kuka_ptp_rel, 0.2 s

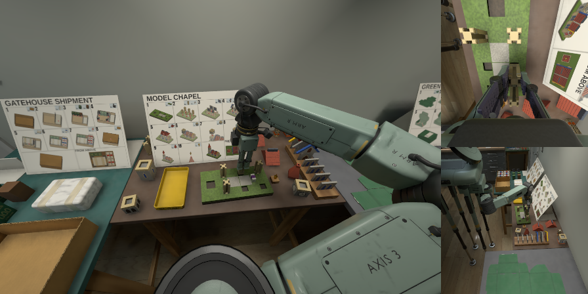R joints 83 110 -76 121 -66 91 128, 595 -120 932, 0 0 -100, 100 5 0, 21. Torso joints 610. Base. Head -5 43. Camera 239 -7 1345, 73 -7 -68, -9 -100 0

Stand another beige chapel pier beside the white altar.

PTP_REL {A1 -0.01, A2 -0.86, A3 0.17, A4 0.30, A5 -0.62, A6 0.49, A7 0.33}
GRIP(0.5)
